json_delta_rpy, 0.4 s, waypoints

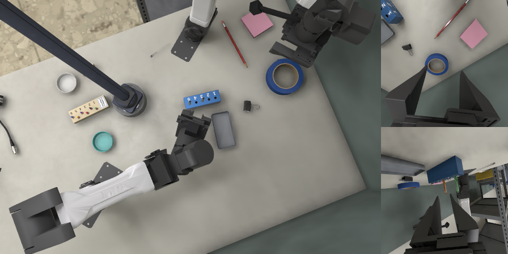R 208 51 94, -15 87 -47, -98 -17 0, 25. L 296 329 175, 4 0 -100, -1 100 0, 75. Camera 235 -52 930, -3 8 -100, 87 50 1

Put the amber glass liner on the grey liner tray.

{"right": {"position": {"x": -9.9, "y": 51.1, "z": -21.1}, "rotation": {"roll": 3.4, "pitch": 0.6, "yaw": 0.9}}}
